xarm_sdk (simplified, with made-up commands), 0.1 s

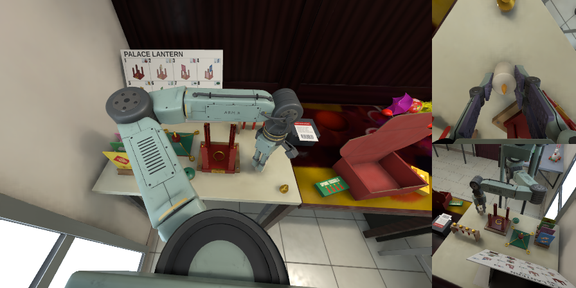R 557 -143 56, 0 0 -100, -71 70 0, 33. Base. Camera 232 5 546, 63 4 -78, 7 -100 0
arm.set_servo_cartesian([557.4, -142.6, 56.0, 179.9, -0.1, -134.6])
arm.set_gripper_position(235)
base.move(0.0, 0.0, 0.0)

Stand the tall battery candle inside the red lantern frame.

arm.set_servo_cartesian([558.3, -140.5, 85.9, 179.9, -0.1, -138.1])
arm.set_gripper_position(144)
base.move(-0.1, 0.0, 0.0)
